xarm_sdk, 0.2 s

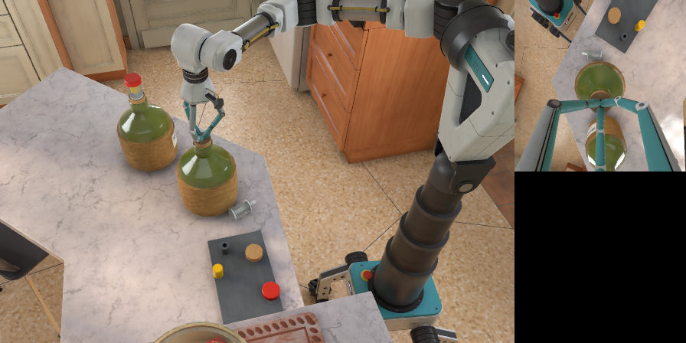R 632 -187 268, 2 -1 -100, 99 16 2, 4, tips 0 -6 195, 4 5 196, -11 7 196. Base. Camera 549 687 1137, -5 -65 -76, -100 8 0
arm.set_servo_cartesian([631.6, -186.8, 267.5, 179.0, 0.7, 99.5])
arm.set_gripper_position(20)
arm.move_thumb(0.0, -5.7, 195.2)
arm.move_index(4.3, 4.8, 196.1)
arm.move_middle(-11.1, 7.2, 195.7)
base.move(0.0, 0.0, 0.0)

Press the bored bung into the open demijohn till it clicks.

arm.set_servo_cartesian([625.5, -182.4, 256.0, 180.0, 0.1, 99.8])
arm.set_gripper_position(53)
arm.move_thumb(0.0, -13.7, 198.2)
arm.move_index(10.3, 5.8, 198.1)
arm.move_middle(-10.1, 6.2, 197.7)
base.move(-0.1, 0.0, 0.0)
